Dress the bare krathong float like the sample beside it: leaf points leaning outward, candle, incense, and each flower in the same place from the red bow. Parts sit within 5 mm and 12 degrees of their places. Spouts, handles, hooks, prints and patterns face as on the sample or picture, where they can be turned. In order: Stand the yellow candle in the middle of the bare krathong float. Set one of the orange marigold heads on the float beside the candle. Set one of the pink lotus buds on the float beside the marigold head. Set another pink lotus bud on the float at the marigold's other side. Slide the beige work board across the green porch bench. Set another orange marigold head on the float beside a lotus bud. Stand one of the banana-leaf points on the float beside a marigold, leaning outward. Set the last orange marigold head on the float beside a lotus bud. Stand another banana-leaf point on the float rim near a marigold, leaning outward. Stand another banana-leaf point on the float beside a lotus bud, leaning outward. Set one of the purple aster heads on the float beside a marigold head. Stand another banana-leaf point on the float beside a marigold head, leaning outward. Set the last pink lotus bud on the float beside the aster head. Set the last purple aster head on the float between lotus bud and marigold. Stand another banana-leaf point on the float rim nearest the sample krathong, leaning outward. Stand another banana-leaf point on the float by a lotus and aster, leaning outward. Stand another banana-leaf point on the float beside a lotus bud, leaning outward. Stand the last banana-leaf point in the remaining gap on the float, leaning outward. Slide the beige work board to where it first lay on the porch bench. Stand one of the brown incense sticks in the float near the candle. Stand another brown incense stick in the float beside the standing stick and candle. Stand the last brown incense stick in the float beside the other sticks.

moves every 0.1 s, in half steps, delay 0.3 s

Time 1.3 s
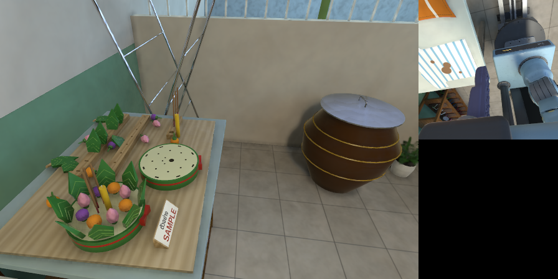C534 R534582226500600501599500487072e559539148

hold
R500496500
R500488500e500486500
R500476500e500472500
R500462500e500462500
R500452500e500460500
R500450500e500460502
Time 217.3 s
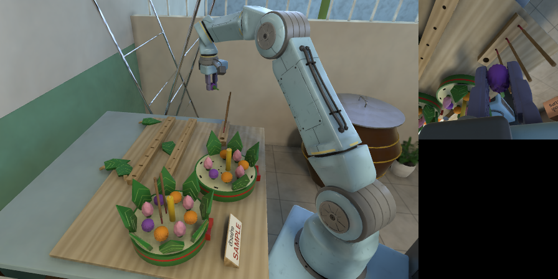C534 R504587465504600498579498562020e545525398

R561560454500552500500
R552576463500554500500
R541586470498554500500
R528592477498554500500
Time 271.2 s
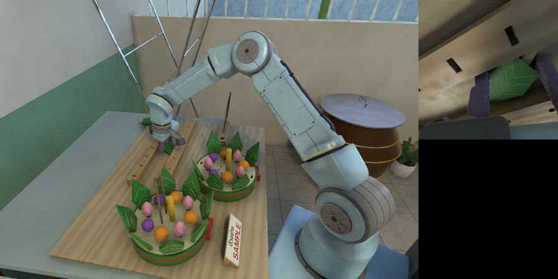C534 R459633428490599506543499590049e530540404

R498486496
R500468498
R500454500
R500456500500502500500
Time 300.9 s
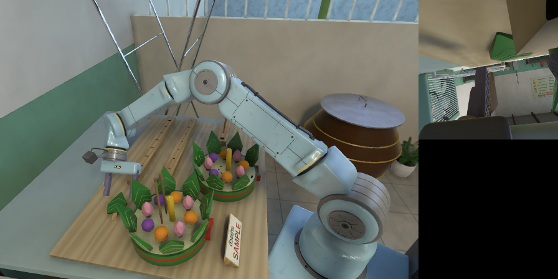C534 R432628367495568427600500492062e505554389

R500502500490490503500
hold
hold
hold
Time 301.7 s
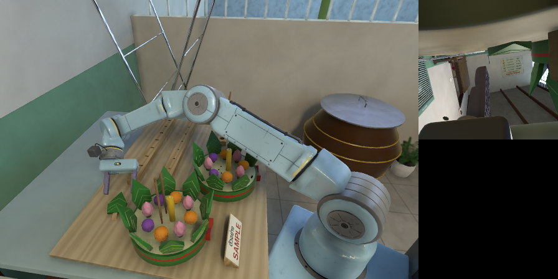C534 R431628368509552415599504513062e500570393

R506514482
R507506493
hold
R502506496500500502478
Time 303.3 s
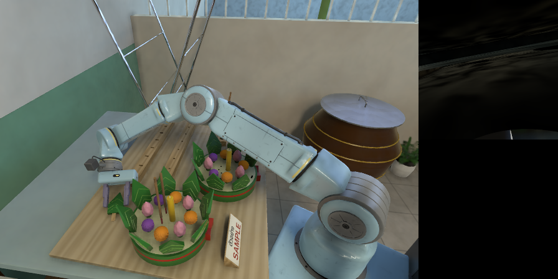C534 R433632361512553416599500514043e499568391

R527406507519518470500
R535406508523520468500
R543408512523522466506
R553412515523524466500
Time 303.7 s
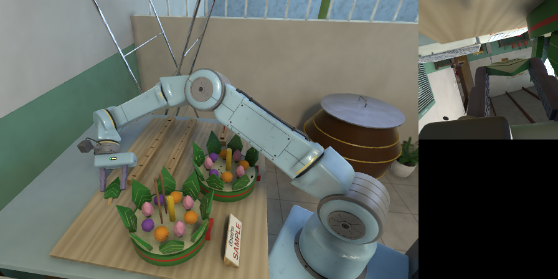C534 R435615362511556418599492509041e503555388

R559418516523526466500e555422469
R567422517523528468500
R572430521523528470500
R580436522525528470500
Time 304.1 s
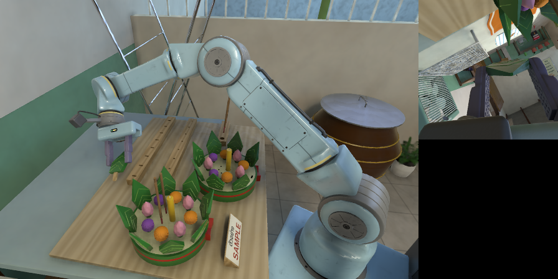C534 R444595364513567427594468488041e512536380

R586444523525528470500
R590454523525530472500
R596460526525532472500
R600470528527532474500
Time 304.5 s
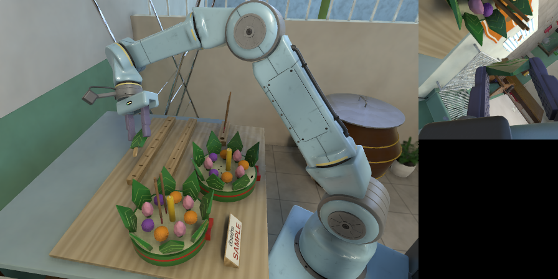C534 R460579368515576437579453461041e526519372

R600482528527532474500
R602494528526532476500
R604502528526534478500
R604514528526536480500
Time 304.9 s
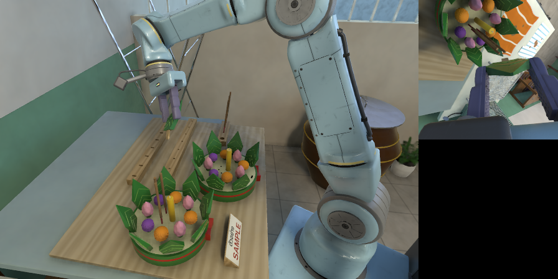C534 R481570374517584449556449435041e542507362

R600524528526534480500
R596534527528534481500
R592544525528536483500
R586556523527538487500
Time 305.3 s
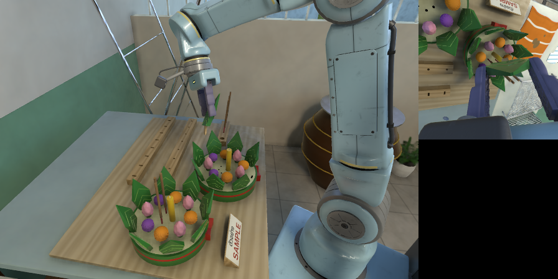C534 R504570380519590461528457414041e557501353

R580566524527538487500
R568574521527536489500
R557582518527536491500
R543588512525532492500
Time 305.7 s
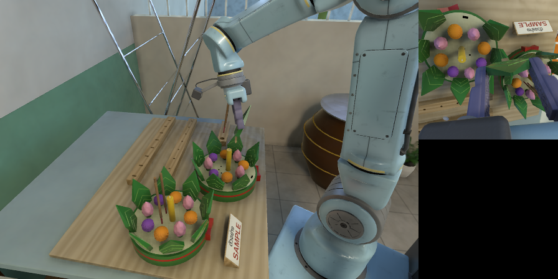C534 R524580385521594474498474403041e567498347

R529586509519526496500
R516570506510514497500
R508554503506506499500
R500530500
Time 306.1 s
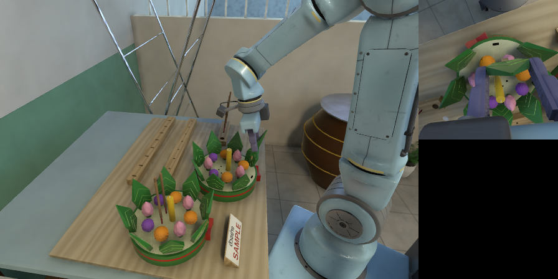C534 R537598389524596487471495405041e567498347

hold
R500500500
hold
hold
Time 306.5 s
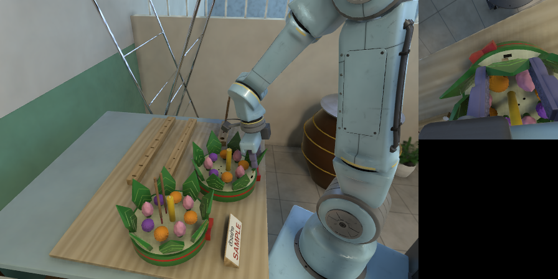C534 R539610390524597491464500407041e562500353

R496506496498500498500
R495514493496500496500
R496514496
R498508498
R500508498
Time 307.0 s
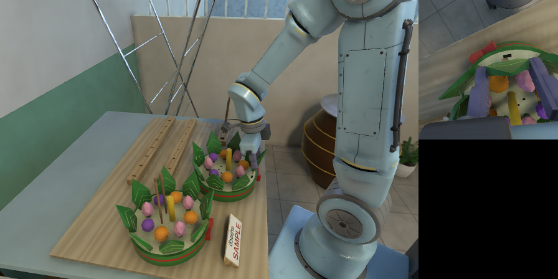C534 R539610390525596491464500407041e561500353

R502510498
R502510500
R500508500
R500508502
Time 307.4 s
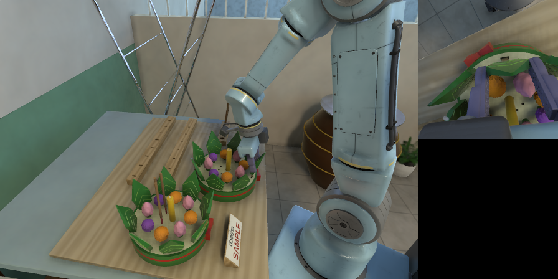C534 R539613389526596490464500407041e559501355

R500506500500500500500
hold
hold
R500508500
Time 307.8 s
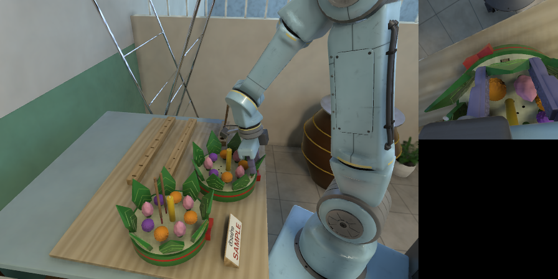C534 R539614389526596489464499407041e558501356

R500512500
R500514502
R500512502502500500516
R501508506
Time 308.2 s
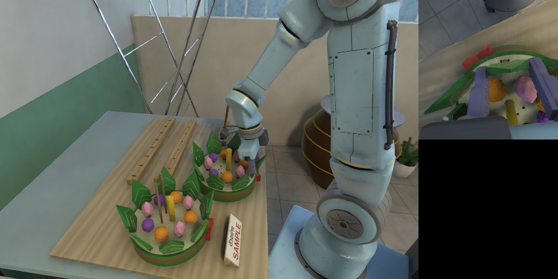C534 R539615389526596489464499407042e558501356

R501506510
R501502508
hold
hold
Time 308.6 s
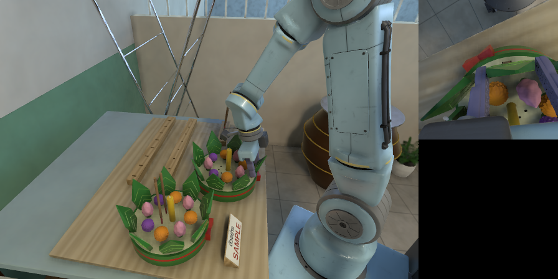C534 R539616390526596489464499407054e556502357

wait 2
R502498502
R502494504
R495478506
R490460503
R493444493499502506500
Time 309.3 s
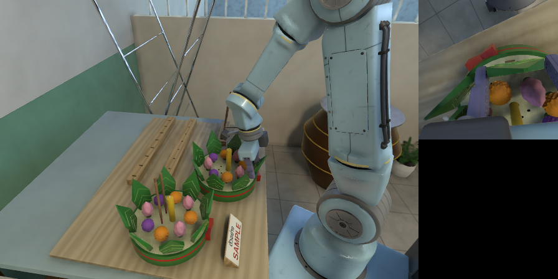C534 R539616390526596489464499407058e556502358

R498432482497504514500
R509432465496504522500
R517444453498504524500
R518474458498504516500
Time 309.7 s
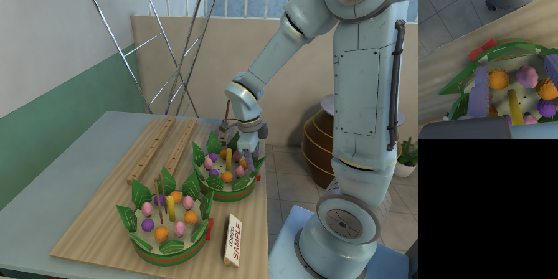C534 R538608391524596489463499407058e561500353

R513502473497502508500
R505510488498502504500
hold
hold
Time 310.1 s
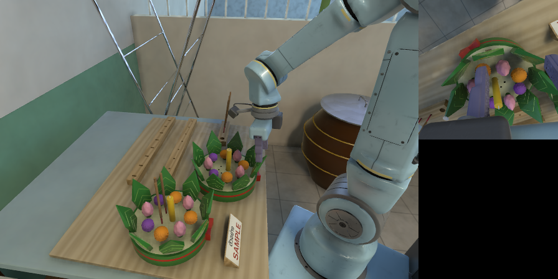C534 R541597382509599487461491408058e577497339

hold
R500508502
R500516504500498500500
R500520502
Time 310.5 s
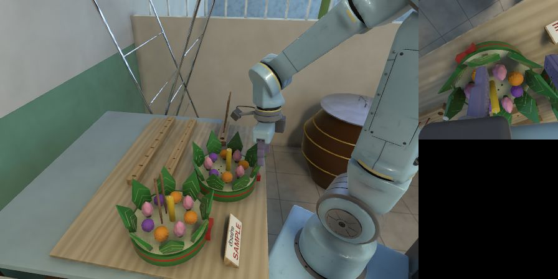C534 R542598380507599486461490409058e578497338

R500518500
R500516498
R498522498
R498526498
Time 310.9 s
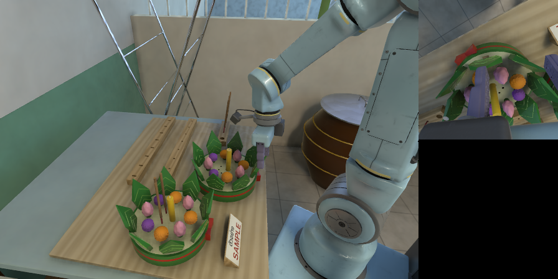C534 R542601381507599486461490408058e576497340

R498524500
R498518500
hold
R498510500
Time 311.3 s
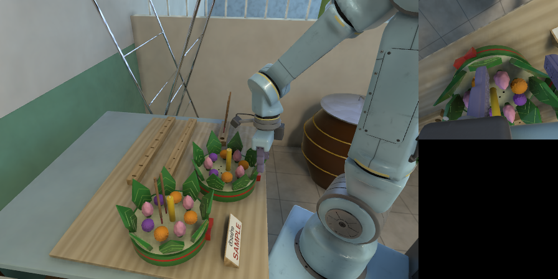C534 R542604380508599486461490408058e574497341

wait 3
R498510500
R498512500
hold
R498512500
hold
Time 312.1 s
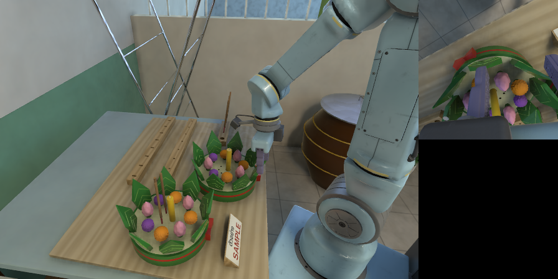C534 R542605380507599486461490408058e574497342

hold
hold
R496484500
R489460505500500502500
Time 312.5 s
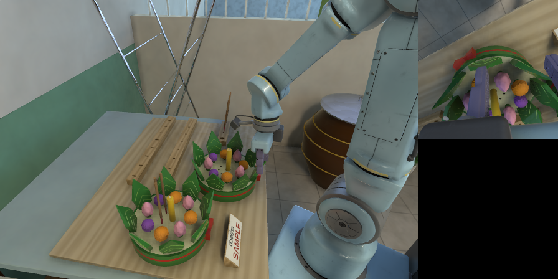C534 R542605380508599486461490408058e573497342

R460450518503498508500
R427456531505494515500
R406474539506492517500
R399492544508494519503
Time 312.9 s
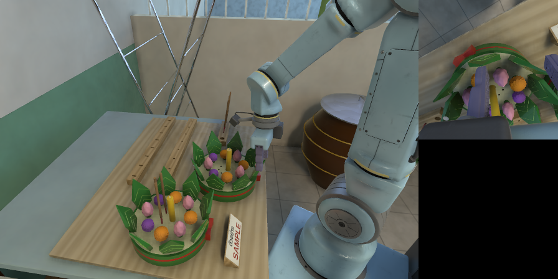C534 R541601381507599486462490408058e576497340

R397504546508494519500
R397510544508492517500
R397516544508492517500
R399520544508492519500
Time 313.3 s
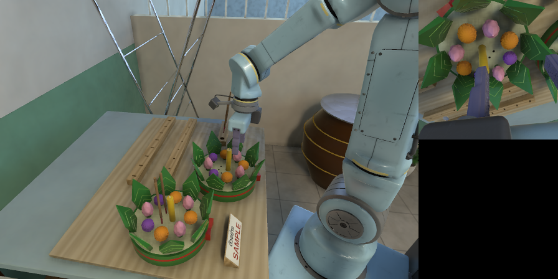C534 R522595389496599491467490406060e570498345

R401524543508494519500
R401530543510494519500e447526553
R401536543510492519500
R405540543510492519500
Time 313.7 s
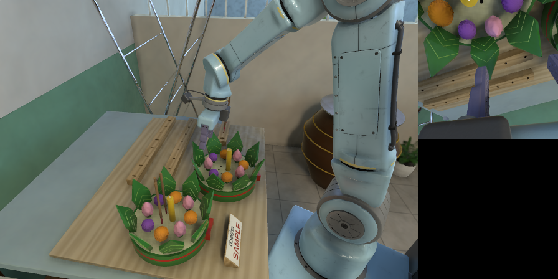C534 R500598399483599496474491404061e557501354

R408546539510492517500
R412554538510494517500
R420564534510494517500
R433568528508494517500
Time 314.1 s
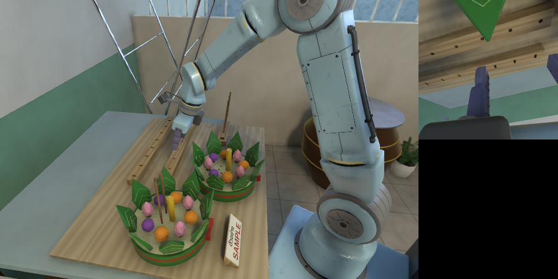C534 R478605408471596501480495402061e544508366

R456560518507496513500
R475548510
R490526503
R498510502
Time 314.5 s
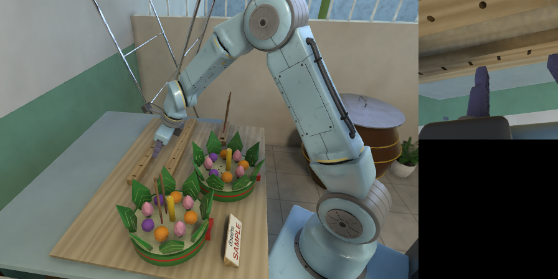C534 R461618415459591506485499401061e533518377

R502500500500500502500
hold
hold
R498516500
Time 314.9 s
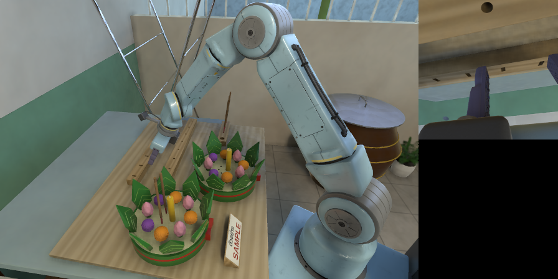C534 R458625416457590507485501401061e529522381

R496530502
R496536502
R498532500502500500500
R498520500
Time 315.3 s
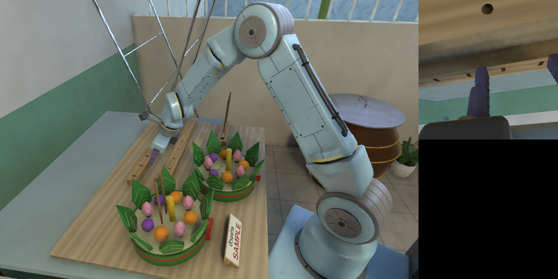C534 R458626416456590507485501401061e529523382

R494506501
R488498503
R484500502
R480500502500498500500
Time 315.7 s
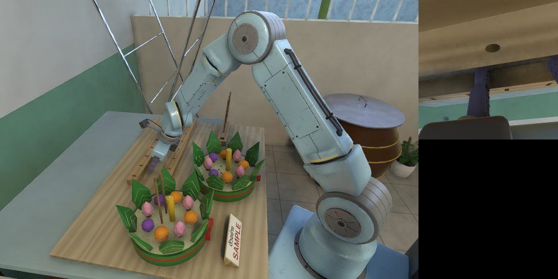C534 R457632416457590508485501401061e527526385

R467500505
R455502508
R453502507
R451502507
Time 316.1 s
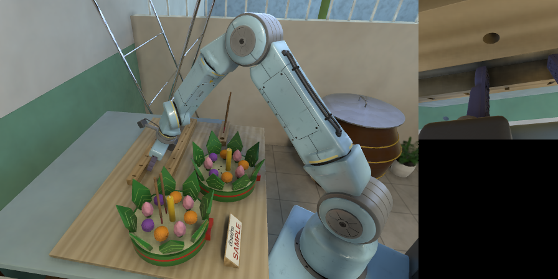C534 R455632417457590507486501401061e525527384

R443502508502500502500e472526501
R441502510502500502500e470528499
R439502510
R437500510
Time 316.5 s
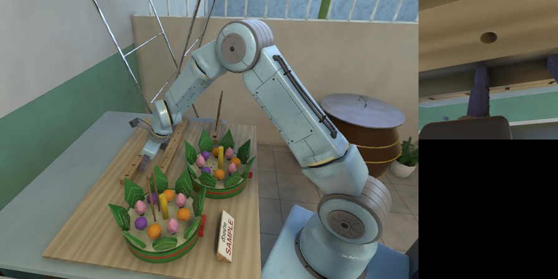C534 R448632417457590506487501401061e520530383

R437500510
R437500510502504502500
R437502508
R437502510502504504497
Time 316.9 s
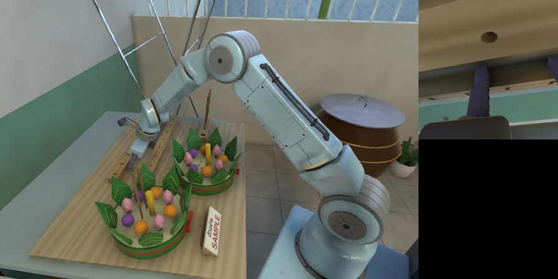C534 R437632419457590505490501401061e514536383

R439502508
R441500508
R445500509502504502500
R447500509
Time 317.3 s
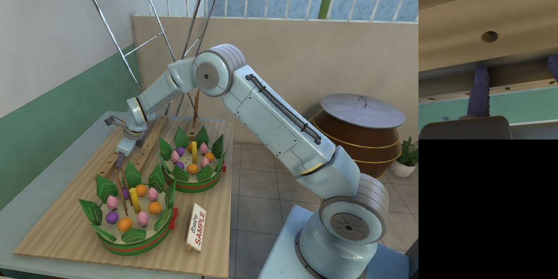C534 R426632421457590504491501400061e507544382

R451500507
R455500508
R461500506
R469500505
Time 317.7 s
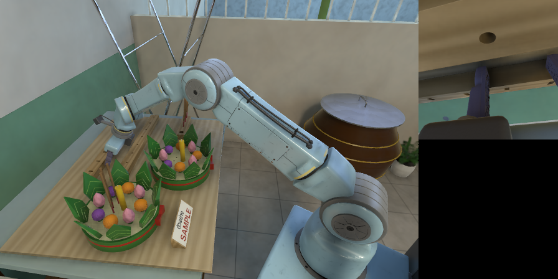C534 R416632422457590504492501400060e501552381

R472500503
R476500502
hold
R498502500
